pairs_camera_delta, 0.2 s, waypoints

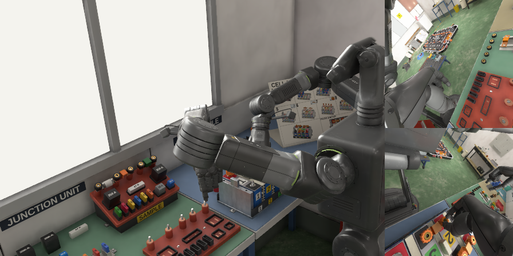R 246 142 1412, 9 90 42, -27 43 -86, 0, tips 15 35 124, 16 57 125, 6 44 74, -10 40 66, -21 39 59. L 34 188 1196, 8 91 42, -17 -40 90, 20, tips 15 -22 124, 15 -71 126, 7 -43 74, -10 -40 66, -22 -39 59. Base. Camera 1724, -8 -91 -41

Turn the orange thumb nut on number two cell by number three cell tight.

R: position x=+1 y=+4 z=+4 rotation rx=+2.0 ry=+22.7 rz=+10.3 grip=+1 thumb thumb_x=+0 thumb_y=+0 thumb_z=+0 index index_x=-1 index_y=+4 index_z=+1 middle middle_x=+0 middle_y=+0 middle_z=+0 ring ring_x=+0 ring_y=+0 ring_z=+0 little little_x=+0 little_y=+0 little_z=+0 | L: position x=+0 y=+0 z=+0 grip=+1 thumb thumb_x=+0 thumb_y=+0 thumb_z=+0 index index_x=+0 index_y=+0 index_z=+0 middle middle_x=+0 middle_y=+0 middle_z=+0 ring ring_x=+0 ring_y=+0 ring_z=+0 little little_x=+1 little_y=+0 little_z=-1 | base forward=+0 left=+0 turn_left=+0.0
